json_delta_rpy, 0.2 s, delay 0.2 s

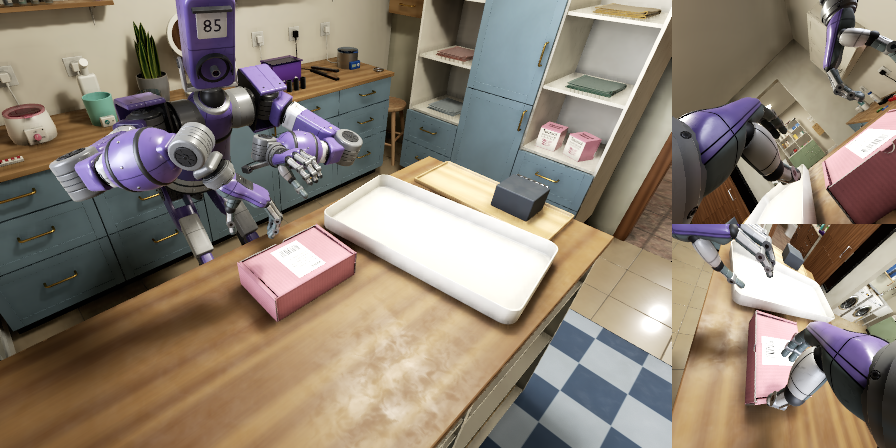R 580 -170 157, 0 -10 -100, 50 86 -8, 64, tips 15 8 125, 21 87 125, 4 86 125, -12 87 121. L 526 25 163, 85 5 -53, -53 12 -84, 60, tips 15 -9 125, 21 -84 126, 4 -84 125, -13 -85 122. Base. Camera 1208 -502 685, -59 55 -60, 67 75 3

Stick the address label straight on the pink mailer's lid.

{"right": {"position": {"x": -6.8, "y": -32.4, "z": 7.8}, "grip": 0.68}}
